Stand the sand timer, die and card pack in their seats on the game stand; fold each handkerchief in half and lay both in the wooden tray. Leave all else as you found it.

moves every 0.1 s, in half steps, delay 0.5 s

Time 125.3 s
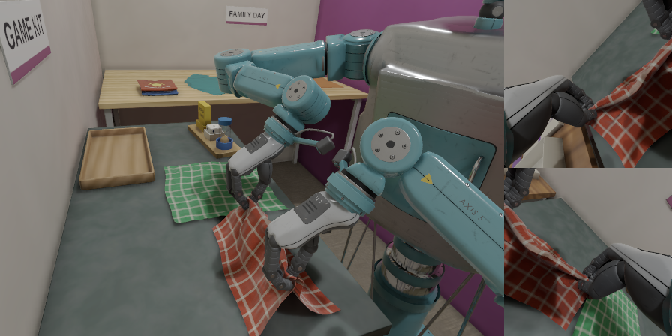C528 R503581377499600502406499467000t517536623i521550624m505544624e492534448 L518581331500600497594501533000t517457623i522445625m504448624e593561297

R433492434495480506500 L465492454499482506500
R435492436495480506500 L467492454497484506500
R435492436495482506500 L469492456498484504500
R442494443496484504500 L472494463500486504500
R457496457496486504500 L479496473500490504500
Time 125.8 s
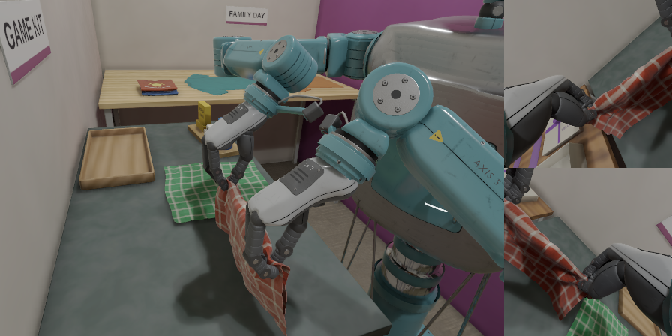C528 R490568364497600500409497458000t517536623i521550624m505544624e491528443 L509568319497600497589504545000t517457623i522445625m504448624e588553296

R473498475 L488496483500494504500
R487500488498496502500
hold
hold
hold
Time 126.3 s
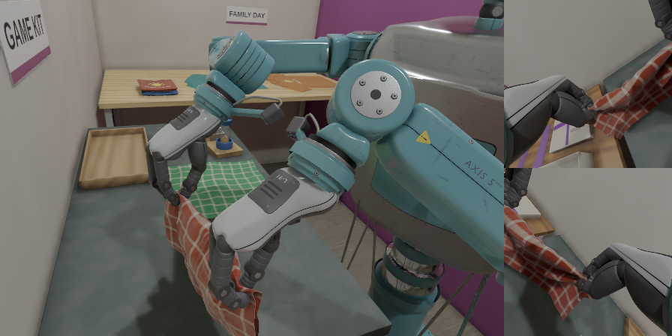C528 R474566348494600497418493444000t517536623i521550624m505544624e491528436 L501566307494600496582508557000t517457623i522445625m504448624e585550297

hold
B500497499
B499490496
R500500502 L498500502 B498480493
B498471490
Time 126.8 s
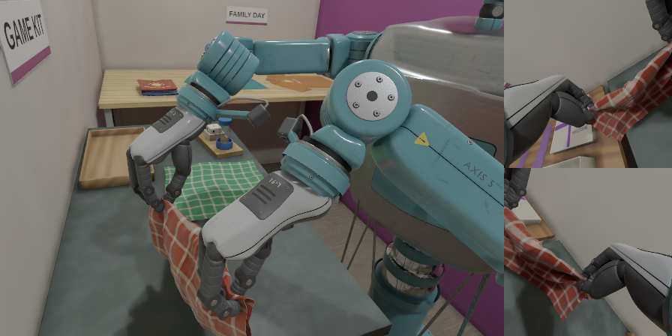C528 R471566345493600495419492441000t517536623i521550624m505544624e491528435 L500566306493600495581509558000t517457622i522445625m504448624e585550297

B497463488
B496455485
B495449482
B495443480
B494439479
